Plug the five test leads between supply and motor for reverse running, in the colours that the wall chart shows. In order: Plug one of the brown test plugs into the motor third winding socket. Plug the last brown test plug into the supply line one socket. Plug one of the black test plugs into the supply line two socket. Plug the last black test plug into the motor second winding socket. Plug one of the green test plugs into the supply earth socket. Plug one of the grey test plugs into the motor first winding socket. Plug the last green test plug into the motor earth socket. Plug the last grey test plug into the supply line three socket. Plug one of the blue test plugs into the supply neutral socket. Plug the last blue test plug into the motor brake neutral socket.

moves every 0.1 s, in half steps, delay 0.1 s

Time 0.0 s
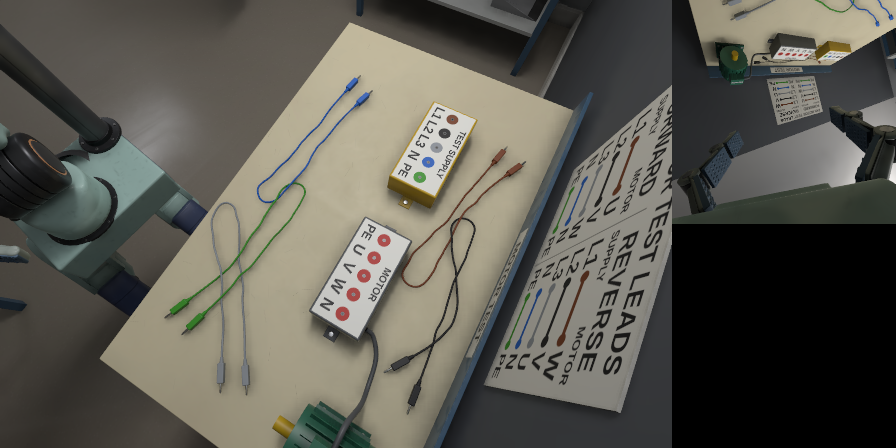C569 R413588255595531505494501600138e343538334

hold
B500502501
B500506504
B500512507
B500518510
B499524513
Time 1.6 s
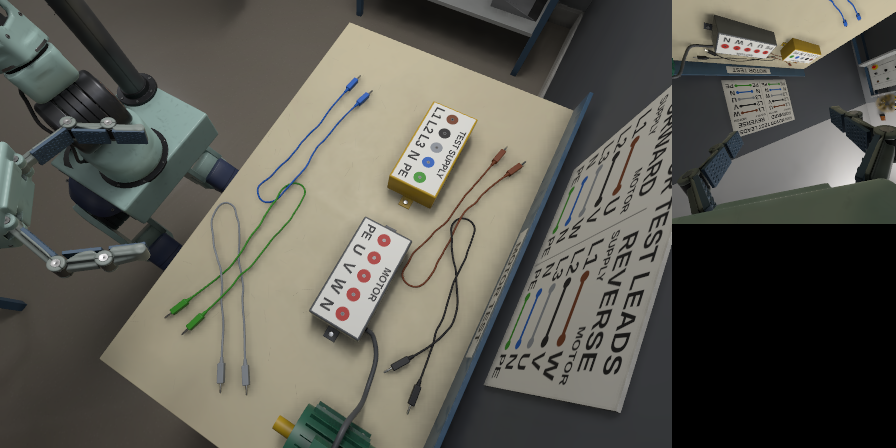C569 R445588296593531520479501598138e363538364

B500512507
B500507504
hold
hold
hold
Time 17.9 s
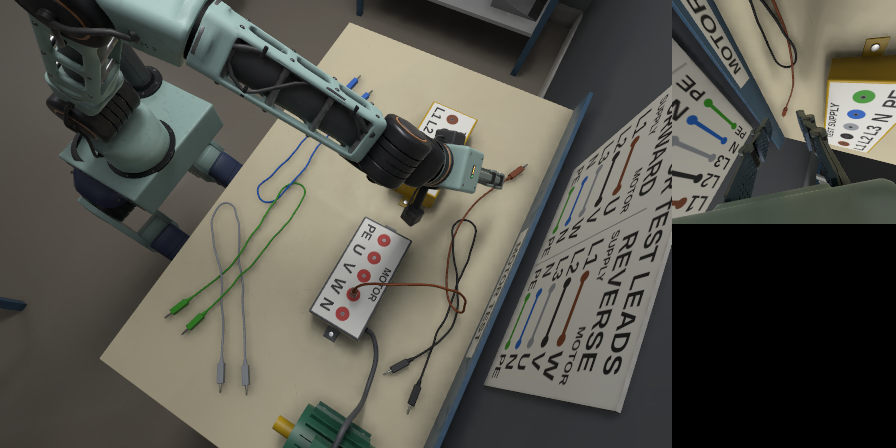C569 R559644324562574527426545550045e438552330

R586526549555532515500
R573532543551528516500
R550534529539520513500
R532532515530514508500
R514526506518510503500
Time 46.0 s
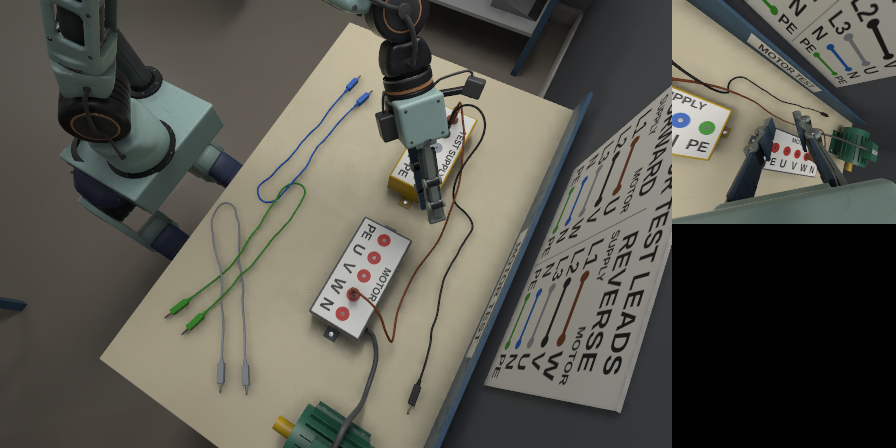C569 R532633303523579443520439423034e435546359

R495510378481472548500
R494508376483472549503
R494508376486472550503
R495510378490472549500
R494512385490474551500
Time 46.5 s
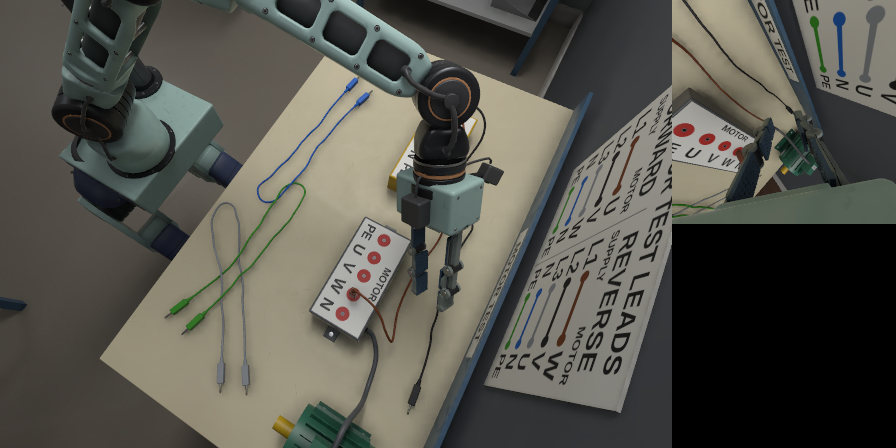C569 R530636269503576435565449443037e450557346

R494514391491474553500
R497526413494476550500
R495536435497478547500
R499548463499482538500
R501556481499488530500
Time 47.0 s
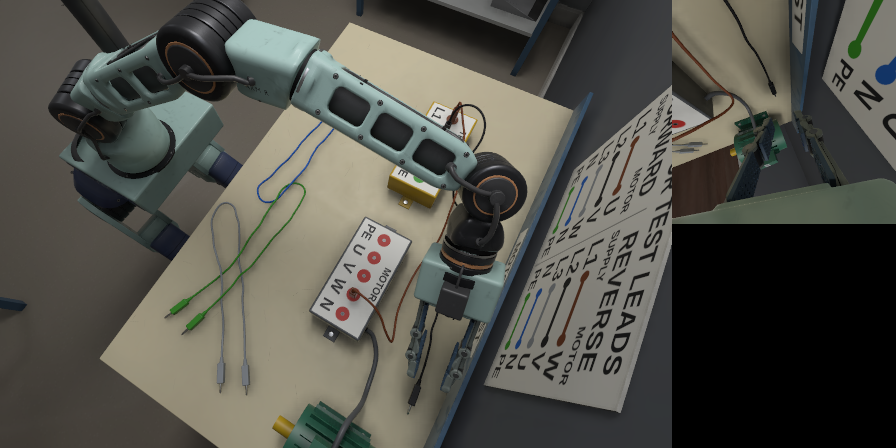C569 R528642243483570430592486463037e463577330

R501556496497492518500
R499550498498496507500
R500534500
R501524502
R501510502
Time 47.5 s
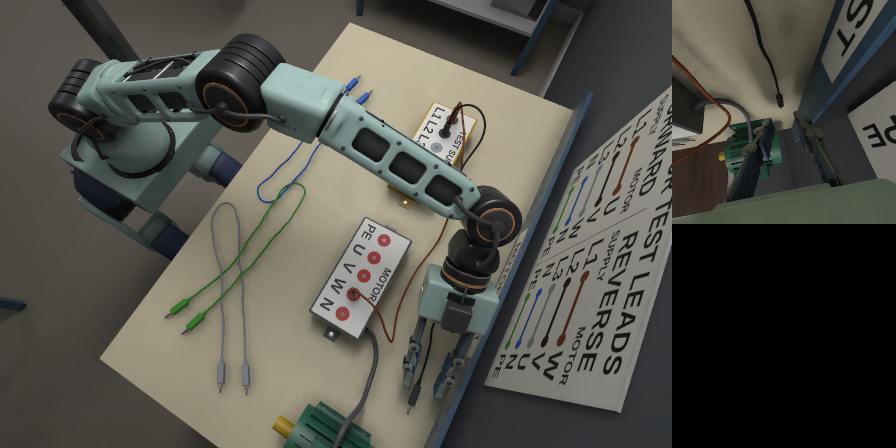C569 R528656240477566428595500470037e468588328

hold
R502500499500500500500
hold
R500500500
R498500501500500500491
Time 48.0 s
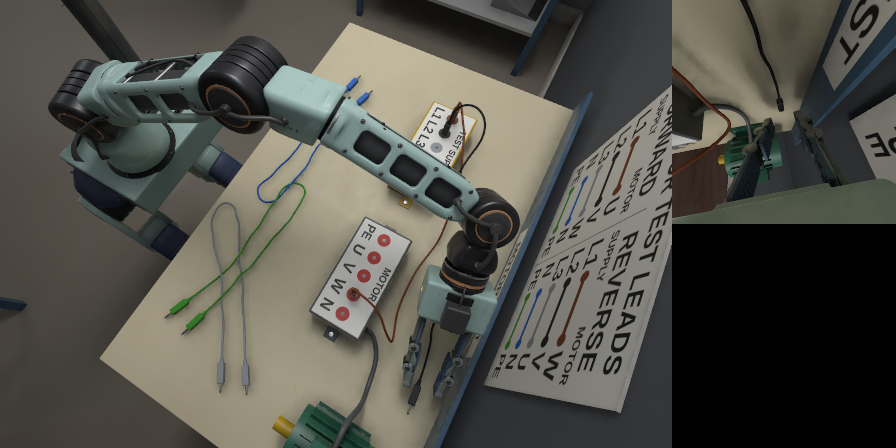C569 R529657240477566428595500470037e468588328

R497508497
R498516494500498500500
R497526489
R493530485500498500500
R493532485
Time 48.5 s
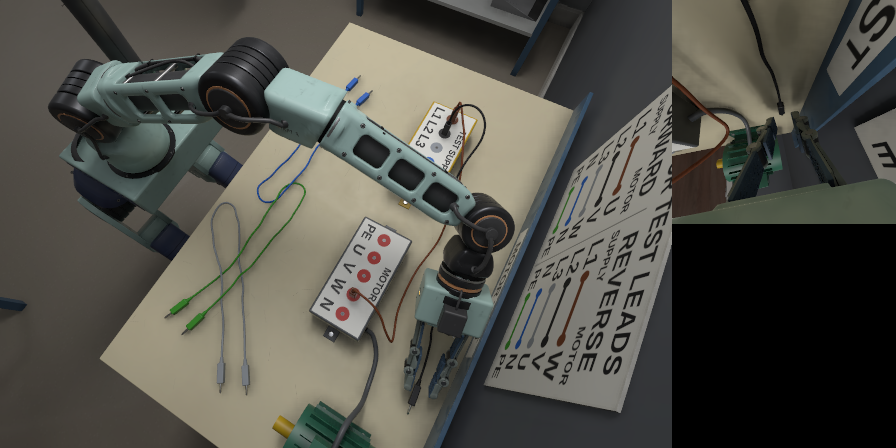C569 R528660239478566428596499470028e468589328

R496526487
R497518490
R498510494
hold
R499506498
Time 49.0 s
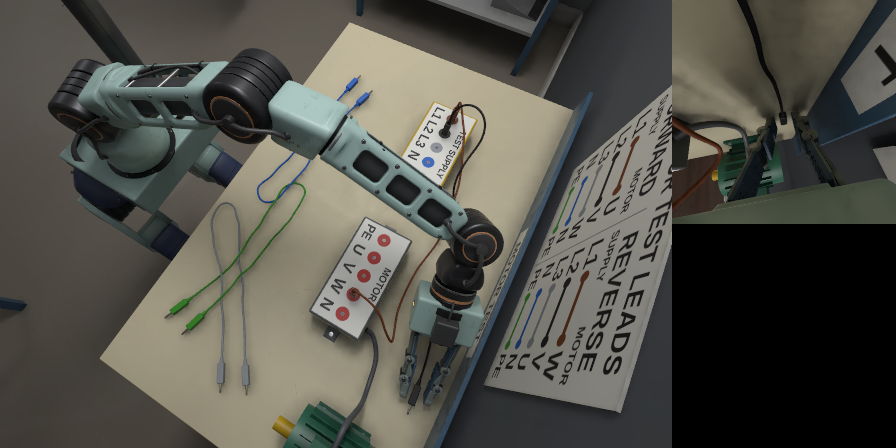C569 R527665236478566428596500471028e469591326

R499506498500498500472
hold
hold
hold
hold
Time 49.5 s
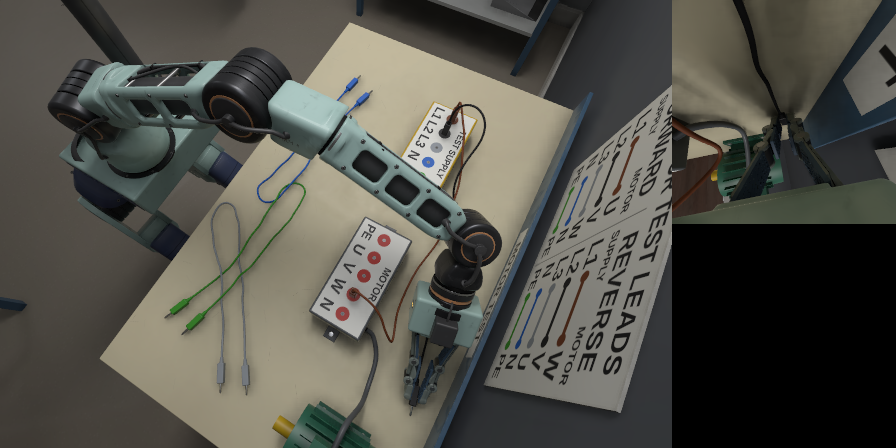C569 R527666236479565427596500472011e468591326

hold
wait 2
R502496499
R500484500
R498464501501502498500
R497446503503504495500
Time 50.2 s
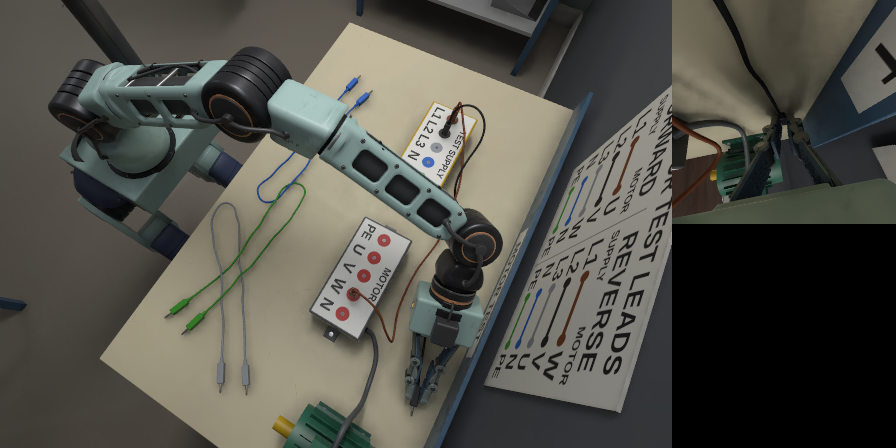C569 R527664236479566427596500472010e468590327

R495430510506512486500
R492418515511518476500
R489408520518526463500
R487406525522534456500
R484406530523540451500
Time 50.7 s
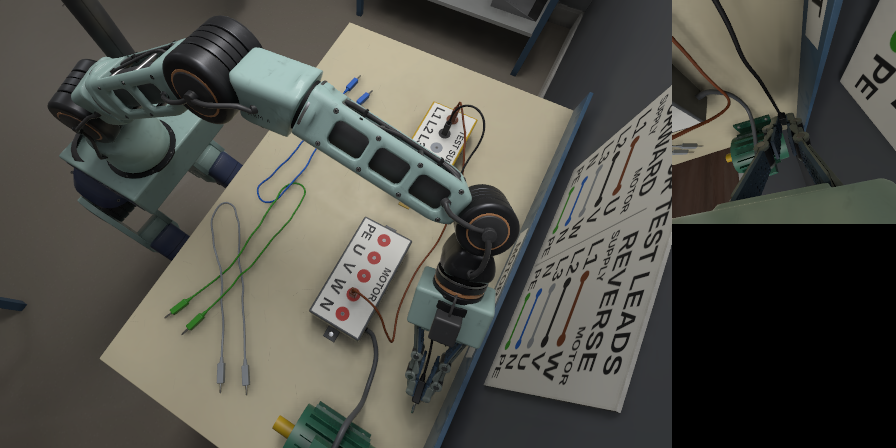C569 R525645239483575436590485459010e461577325

R483410532522544449500
R477426542520546450500
R472442552521546452500
R466464567521546452500e421420543
R459482577521546452500
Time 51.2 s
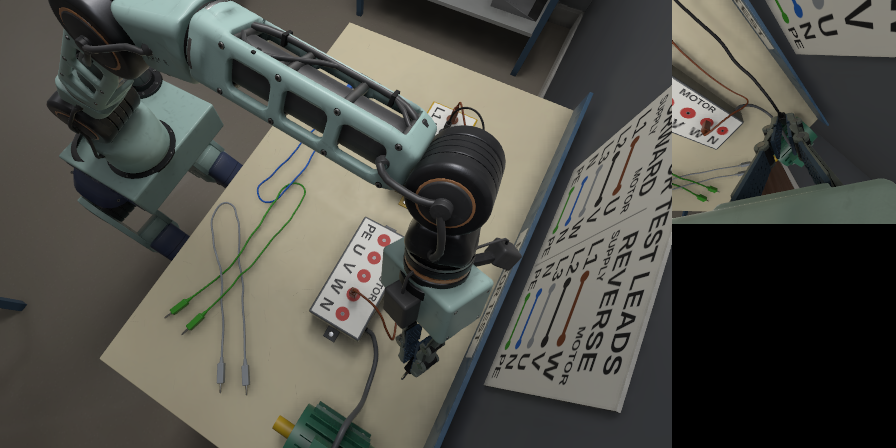C569 R520623250501590456551462423010e444557327

R455494585519548452500
R453504585519548452500
R456522582520546450500
R458536575522544449500
R465552563522544449500
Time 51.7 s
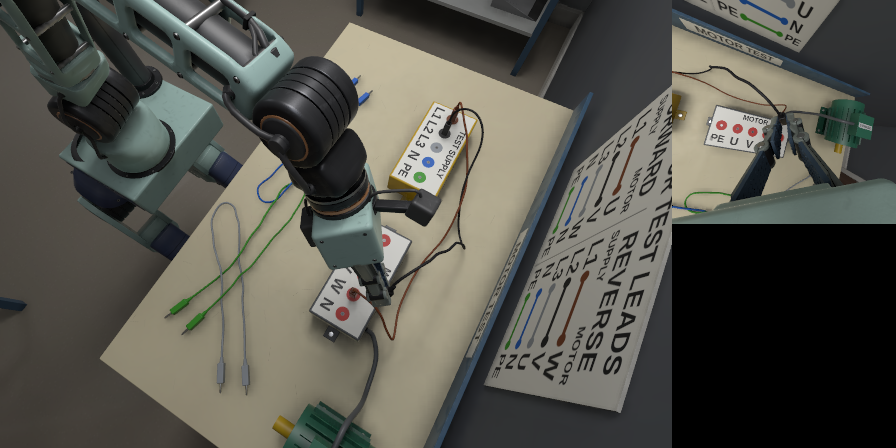C569 R508622272528590466495466406010e416538342

R475562549520540450500
R485564534518532455500
R489558520516524464500
R496546507511516476500
R499538502506510486500
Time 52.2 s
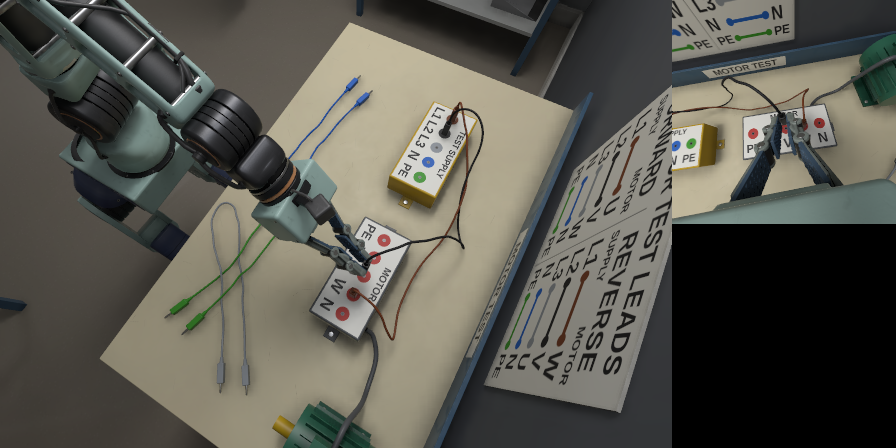C569 R502638284554577467454495411010e402534347

R500526500
R500518500
R500508500500500500500
hold
hold
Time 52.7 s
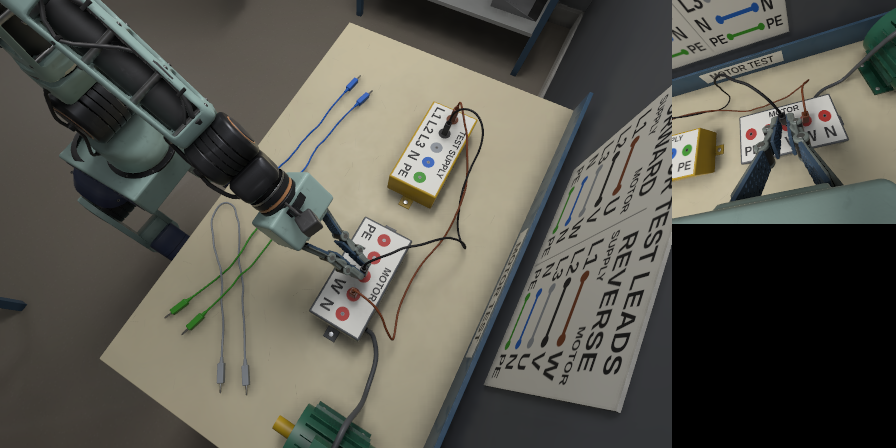C569 R501644284558575466450500414010e404535343

hold
R502502501
R502506501
R500508500
R498510501
R500514500
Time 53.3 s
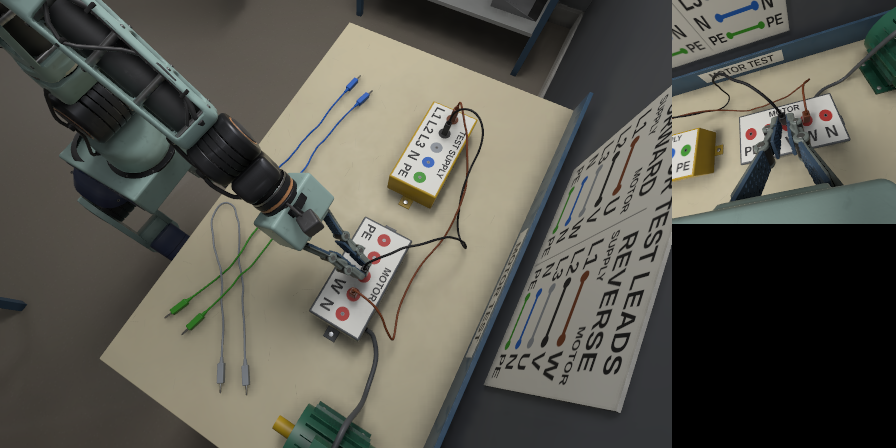C569 R502645285557575466450500414010e405535343

R500520500
R500524500
R500532500
R500534500
R500536500
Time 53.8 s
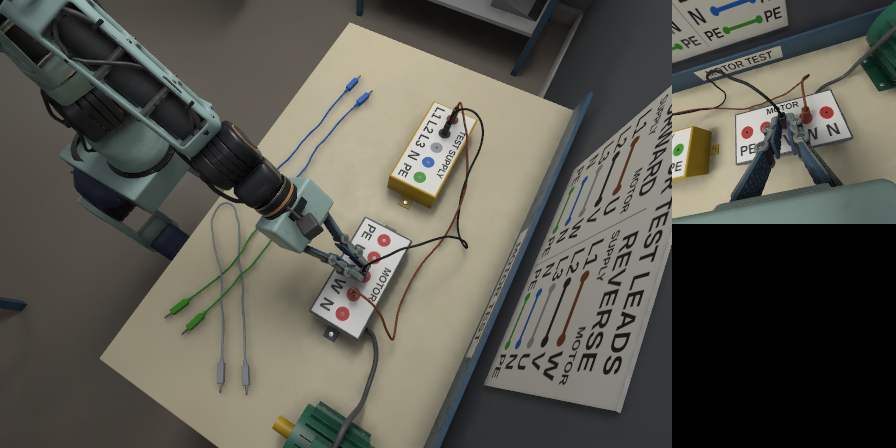C569 R501649285558574466450500414010e406536339

R500530500
R500520500
R500510500
R501502502
R501494502
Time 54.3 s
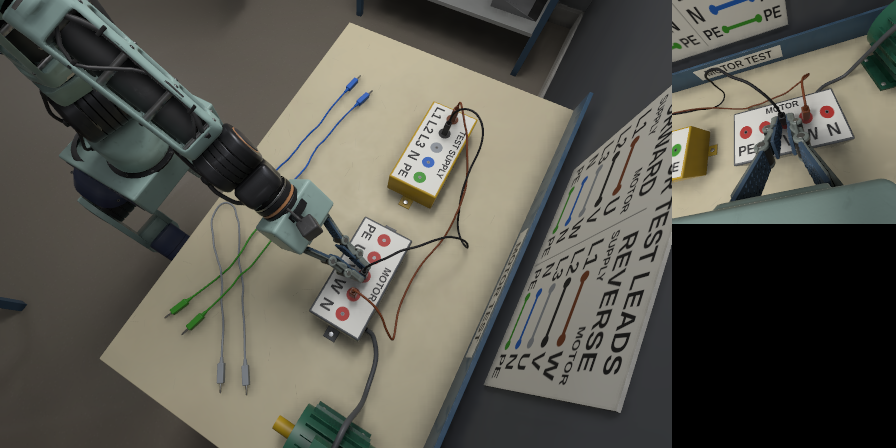C569 R502650284558574466449500414010e406536338

R501492502502500501500
hold
hold
R499496502
R499498502500500500513
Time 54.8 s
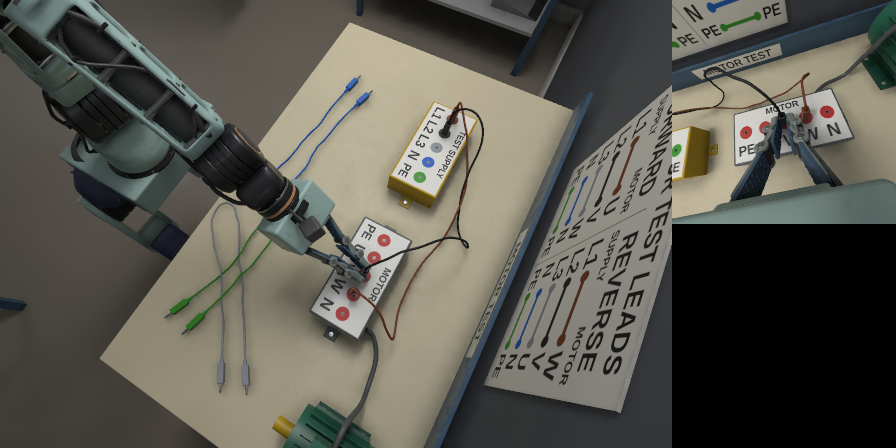C569 R502650284557575467449500414010e407536339

hold
hold
R499500498
R500500500
R495490504
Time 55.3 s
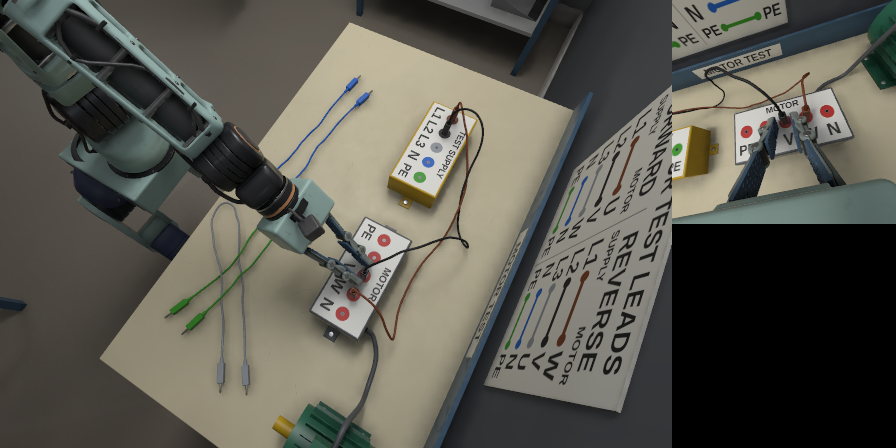C569 R502650285557575467449500414024e406536339

R486476508
R477460513
R472452517
R470450517499498504500
R470452511496498507500
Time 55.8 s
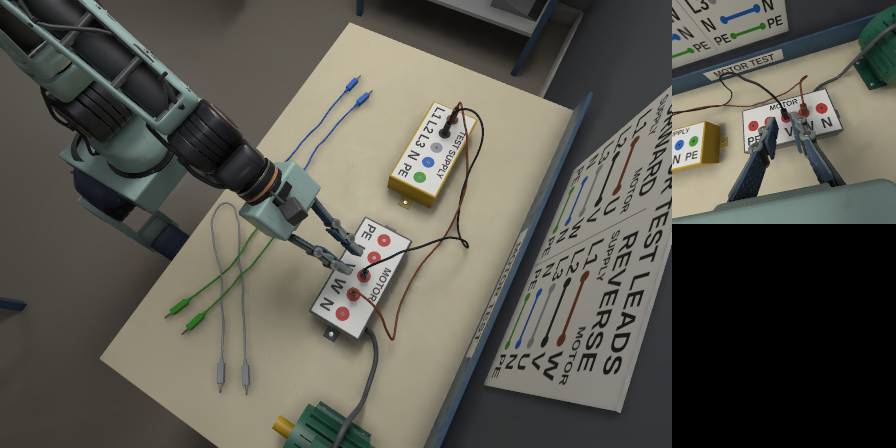C569 R496640288558575467450500413024e399534347

R468454504491496513503e453498523
R460464498487490525500
R448480488480484537506
R432500477475478549500
R424516475475472556505
